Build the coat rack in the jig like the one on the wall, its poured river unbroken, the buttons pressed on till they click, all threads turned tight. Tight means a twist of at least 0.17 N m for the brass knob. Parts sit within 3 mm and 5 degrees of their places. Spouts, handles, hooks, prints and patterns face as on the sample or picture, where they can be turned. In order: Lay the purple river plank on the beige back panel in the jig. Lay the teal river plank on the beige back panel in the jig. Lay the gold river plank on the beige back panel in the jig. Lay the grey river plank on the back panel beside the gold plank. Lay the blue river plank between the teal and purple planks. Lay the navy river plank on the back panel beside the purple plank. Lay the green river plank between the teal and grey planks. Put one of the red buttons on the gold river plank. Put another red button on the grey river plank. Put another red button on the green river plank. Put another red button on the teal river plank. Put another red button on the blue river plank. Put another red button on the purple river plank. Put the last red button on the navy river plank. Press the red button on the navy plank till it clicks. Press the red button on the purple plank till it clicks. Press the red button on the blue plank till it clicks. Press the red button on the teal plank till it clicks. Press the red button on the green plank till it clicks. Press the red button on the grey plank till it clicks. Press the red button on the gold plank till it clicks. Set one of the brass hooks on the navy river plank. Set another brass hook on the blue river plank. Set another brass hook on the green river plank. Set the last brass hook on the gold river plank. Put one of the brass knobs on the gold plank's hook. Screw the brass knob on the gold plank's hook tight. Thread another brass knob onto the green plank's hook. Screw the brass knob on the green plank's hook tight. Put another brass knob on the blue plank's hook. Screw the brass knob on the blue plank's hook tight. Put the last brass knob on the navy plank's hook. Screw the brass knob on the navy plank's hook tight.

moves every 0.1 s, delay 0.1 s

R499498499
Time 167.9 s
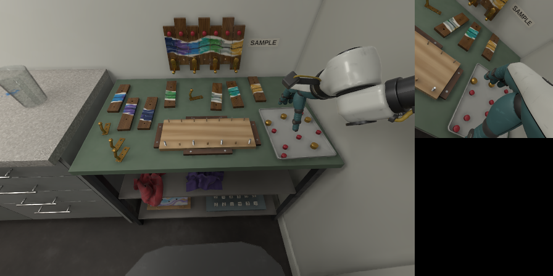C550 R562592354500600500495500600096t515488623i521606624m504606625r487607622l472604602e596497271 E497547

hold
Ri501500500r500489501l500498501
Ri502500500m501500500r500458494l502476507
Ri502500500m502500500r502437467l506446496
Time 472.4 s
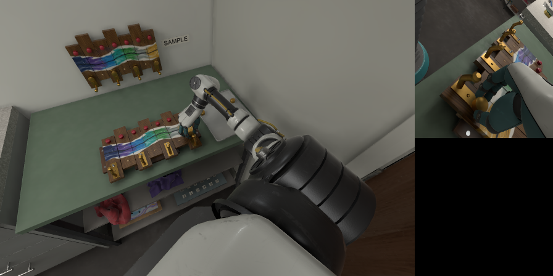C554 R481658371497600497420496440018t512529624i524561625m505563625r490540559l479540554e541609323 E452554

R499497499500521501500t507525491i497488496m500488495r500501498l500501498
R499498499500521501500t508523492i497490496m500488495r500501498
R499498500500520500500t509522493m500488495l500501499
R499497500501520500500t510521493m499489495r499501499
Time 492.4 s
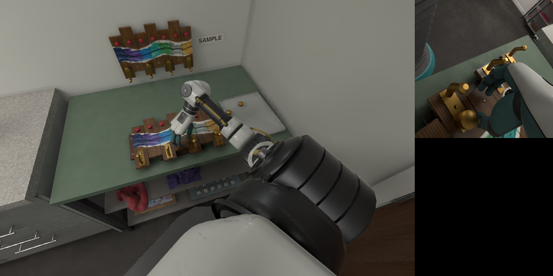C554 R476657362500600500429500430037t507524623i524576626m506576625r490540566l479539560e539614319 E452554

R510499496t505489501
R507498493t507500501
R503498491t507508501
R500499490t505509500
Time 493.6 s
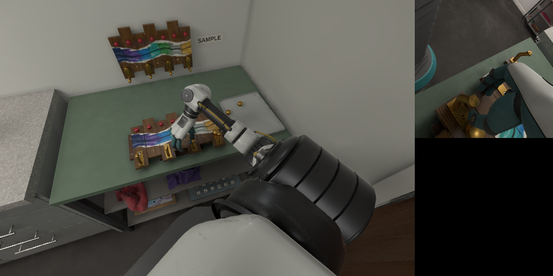C554 R476657358500600499429500430033t519527623i524576626m506576625r490540566l479539560e539615317 E452554

R499500510t493494500
R502500510t495491501
R505500509t497488501
R509499506t500485502
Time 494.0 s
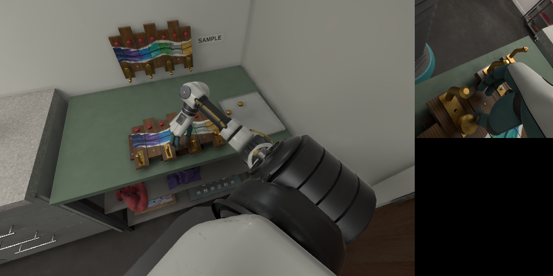C554 R475657361500600499429499430031t510530622i524576626m506576625r490540566l479539560e538614319 E452554

R512499504t503484502
R517499505t506485502
R519499505t508489501
R513499502t508495501
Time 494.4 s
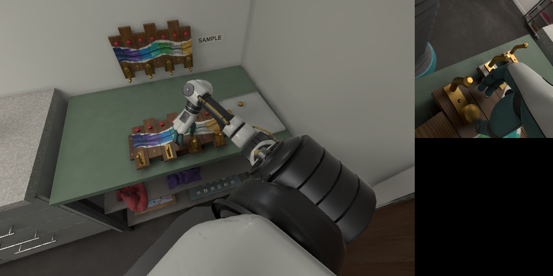C554 R480657364500600500429500429048t511513624i524576626m506576625r490540566l479539560e543612320 E452554

Rt503504500
R499498499t500507500
hold
hold
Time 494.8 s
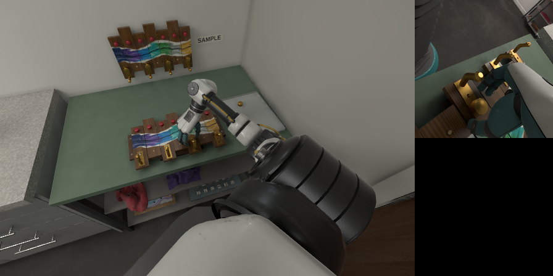C554 R482657364500600500429500430045t515515624i524576626m506576625r490540566l479539560e543611320 E452554

R499498499
R497498497t500501500
R495498495
R495499494
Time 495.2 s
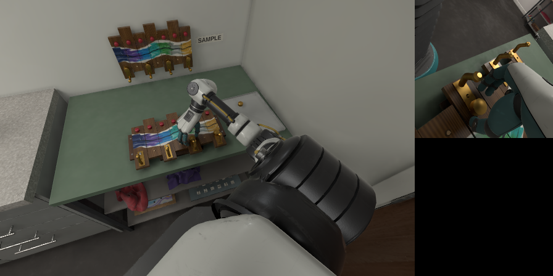C554 R482657364500600499429500430044t515517624i524576626m506576625r490540566l479539560e543611320 E452554

R496499494
R495499494
R496499494t500505500
R498498492t501507500
